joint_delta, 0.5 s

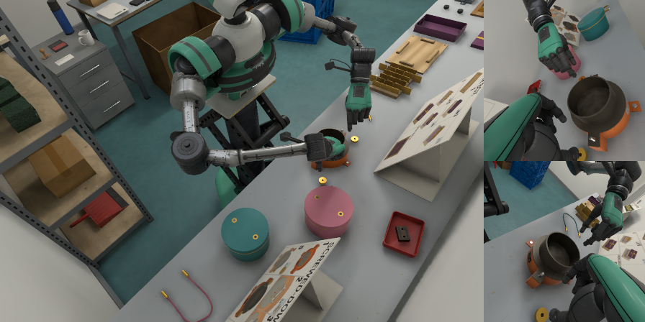R joints 79 47 -79 96 111 -67 -60, 462 -87 939, 1 3 -100, -18 98 3, 28, tips 15 17 124, 15 76 125, 7 43 74, -10 40 65, -21 38 59. L joints 40 52 -38 122 70 -67 -8, 437 98 953, 5 -7 -100, -52 85 -9, 27, tips 15 -18 124, 15 -76 125, 6 -43 74, -10 -40 64, -22 -40 58. Torso joints 273. Base. Camera 798 -659 1778, -51 38 -77, 71 69 -13

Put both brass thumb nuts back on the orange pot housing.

R471479469434489514435500t501500500i500500500m500500500r500500500l500500501 L467492468468367511634499t500500500i500500500m500500500r500500501l500501501 T499 B500500500
